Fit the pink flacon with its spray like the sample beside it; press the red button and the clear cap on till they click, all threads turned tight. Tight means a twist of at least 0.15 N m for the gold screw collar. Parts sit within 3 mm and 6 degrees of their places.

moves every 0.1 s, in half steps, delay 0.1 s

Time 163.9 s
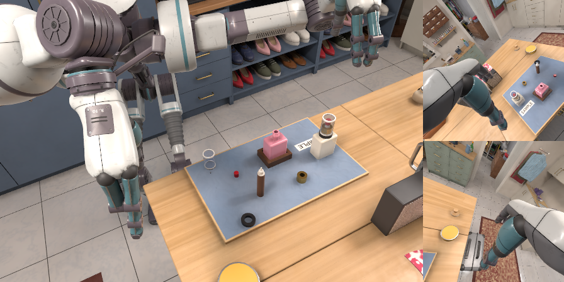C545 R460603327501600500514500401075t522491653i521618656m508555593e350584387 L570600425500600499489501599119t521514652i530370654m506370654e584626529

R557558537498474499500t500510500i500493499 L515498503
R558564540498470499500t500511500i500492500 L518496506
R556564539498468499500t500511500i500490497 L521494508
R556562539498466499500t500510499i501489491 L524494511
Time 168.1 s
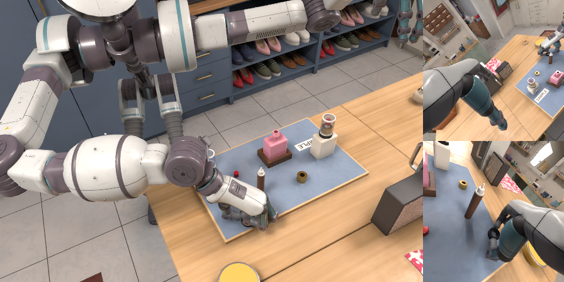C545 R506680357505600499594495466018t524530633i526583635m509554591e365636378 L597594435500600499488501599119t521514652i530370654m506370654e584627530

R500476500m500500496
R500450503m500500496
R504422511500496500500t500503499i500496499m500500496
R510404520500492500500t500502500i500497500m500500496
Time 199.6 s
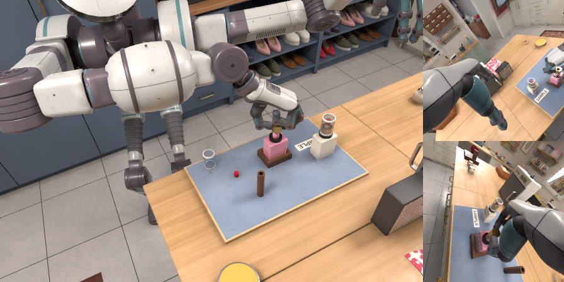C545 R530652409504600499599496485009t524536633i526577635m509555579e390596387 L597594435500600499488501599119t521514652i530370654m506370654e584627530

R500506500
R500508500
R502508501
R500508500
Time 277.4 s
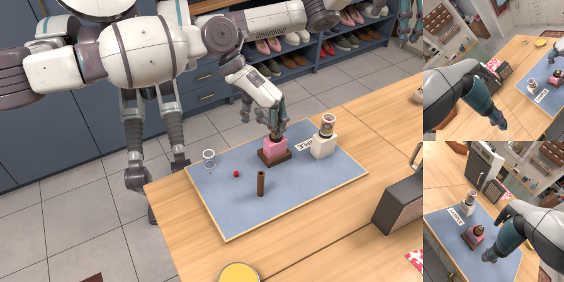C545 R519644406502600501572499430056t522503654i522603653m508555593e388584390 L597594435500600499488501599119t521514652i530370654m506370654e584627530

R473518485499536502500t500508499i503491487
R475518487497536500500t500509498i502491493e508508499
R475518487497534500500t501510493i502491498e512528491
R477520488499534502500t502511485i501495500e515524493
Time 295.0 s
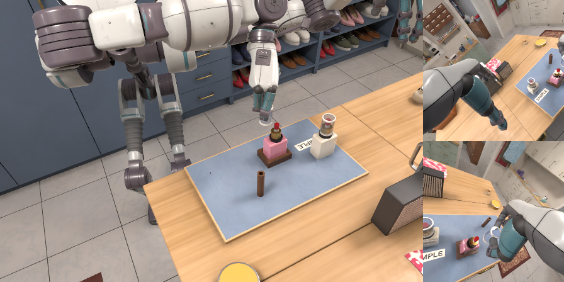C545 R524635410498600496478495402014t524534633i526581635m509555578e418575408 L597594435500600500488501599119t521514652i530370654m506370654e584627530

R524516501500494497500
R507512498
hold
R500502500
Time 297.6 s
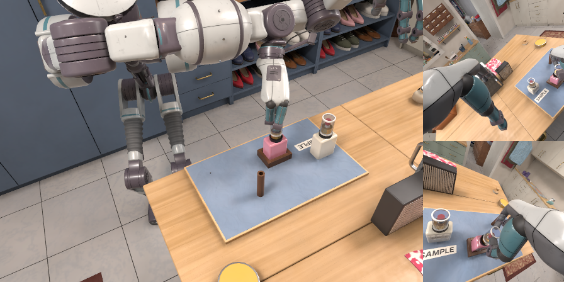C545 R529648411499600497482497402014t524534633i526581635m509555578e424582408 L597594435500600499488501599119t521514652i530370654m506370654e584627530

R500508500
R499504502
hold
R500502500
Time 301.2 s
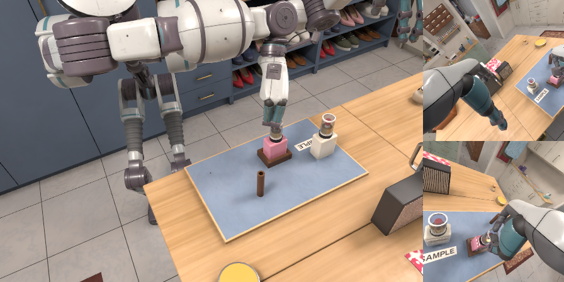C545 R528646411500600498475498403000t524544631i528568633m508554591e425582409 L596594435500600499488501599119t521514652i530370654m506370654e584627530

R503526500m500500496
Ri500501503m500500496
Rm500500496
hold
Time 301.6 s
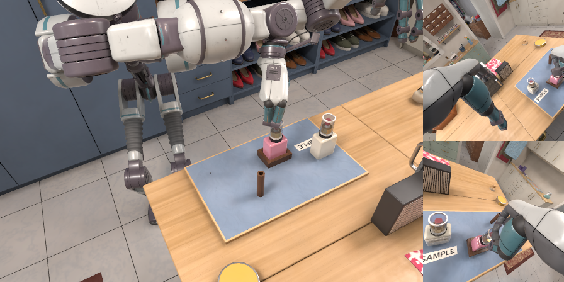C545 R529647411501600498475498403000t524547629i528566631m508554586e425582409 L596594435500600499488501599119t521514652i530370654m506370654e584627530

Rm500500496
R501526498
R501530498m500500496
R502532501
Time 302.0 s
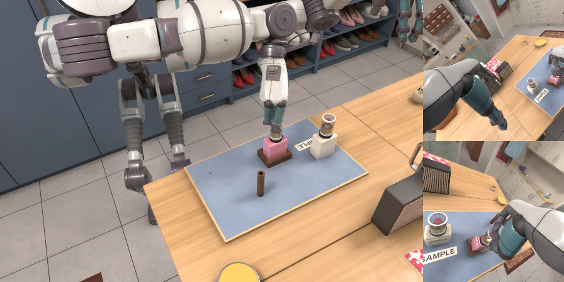C545 R528647411501600498474498403000t524547629i529565631m509554582e425582408 L596594436500600499488501599119t521514652i530370654m506370654e584627530

R503536500i499502503m500501497
R503538500
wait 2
R503522500t501497504i499504505m500501501
R503506500t499488510i497512508m500500506
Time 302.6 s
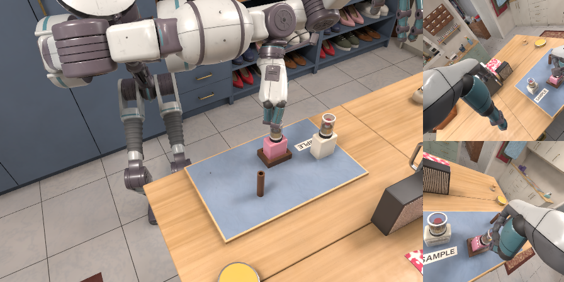C545 R528647411501600498474498403000t524547628i529566630m509555579e425582408 L596593436500600499488501599119t521514652i530370654m506370654e584627530

R503482500t498477513i496524511m500500507
R500456500t497476512i494531513m500498510
R493432500t497475508i495527508m500499509e490456517
R481412499i498513504m500500507e474424528
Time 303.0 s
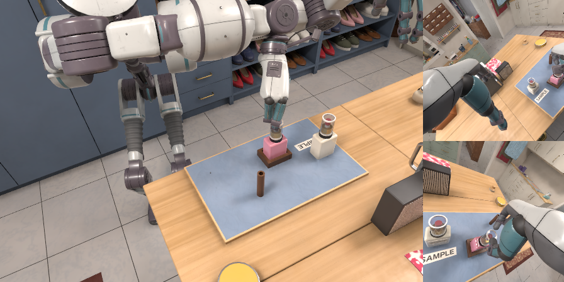C545 R529643411500600498475498403021t522529640i525587641m509555586e425580409 L597594435500600500488500599119t521514652i530370654m506370654e584627530

R461408496t499494502i499503501e455420521
R442414495
R427430491t500502500
R422444487t502501499e422452492
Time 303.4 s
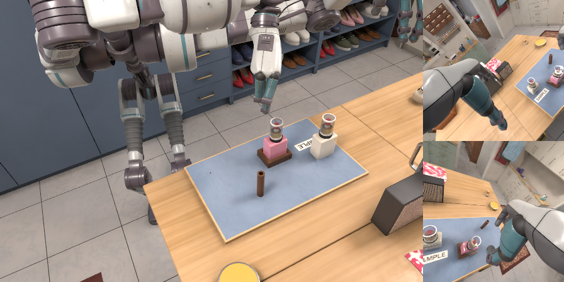C545 R521625411500600498475498403040t520517644i522599645m509554593e416566413 L597594436500600499488501599119t521514652i530370654m506370654e584627530

R431464489e429446505
R446478495e448460506
R471490499e472482501
hold
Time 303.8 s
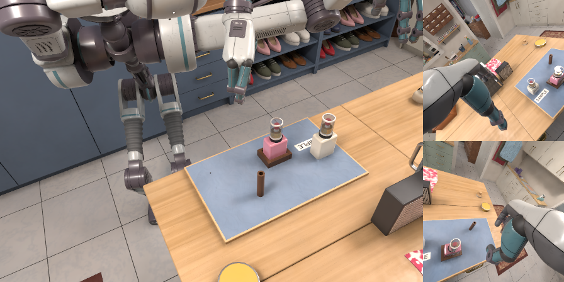C545 R507616408500600498475498403038t522518643i522598645m509555593e401556412 L596594435500600499489501599119t521514652i530370654m506370654e584627530

hold
hold
hold
hold
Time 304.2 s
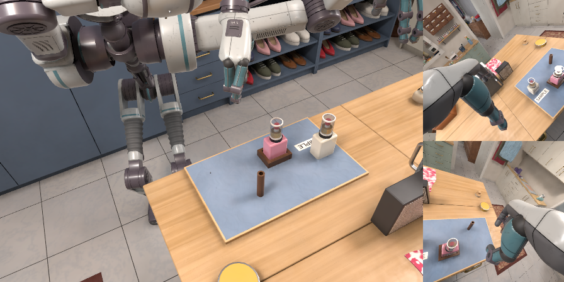C545 R506616408500600499475499403038t522518643i522598645m509555593e400556412 L597594435500600499488501599119t521514652i530370654m506370654e584627530

hold
hold
hold
hold
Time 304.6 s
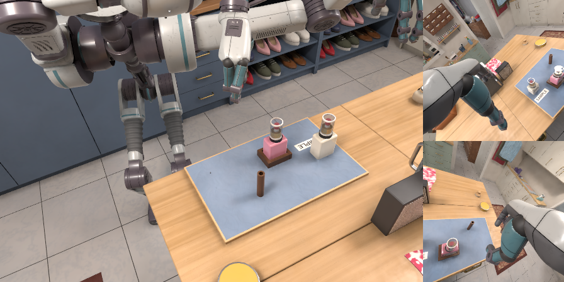C545 R506616408500600499475499403038t522518643i522598645m509555593e400556412 L597594435500600499488501599119t521514652i530370654m506370654e584627530

hold
hold
hold
hold
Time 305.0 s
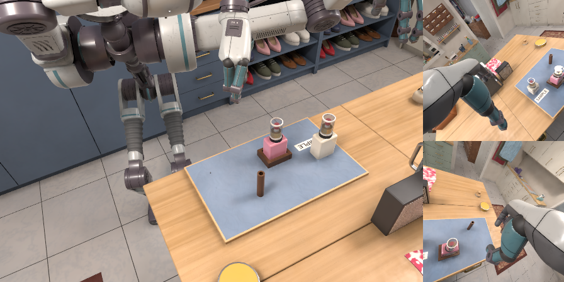C545 R506616408500600499475498403038t522518643i522598645m509555593e400556412 L597594435500600499488501599119t521514652i530370654m506370654e584627530

hold
hold
hold
hold
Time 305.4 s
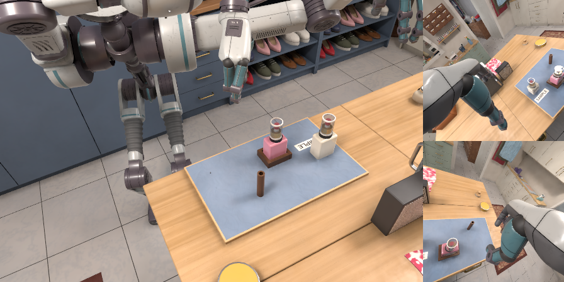C545 R506616408500600499475498403038t522518643i522598645m509555593e400556412 L597594435500600499488501599119t521514652i530370654m506370654e584627530

done
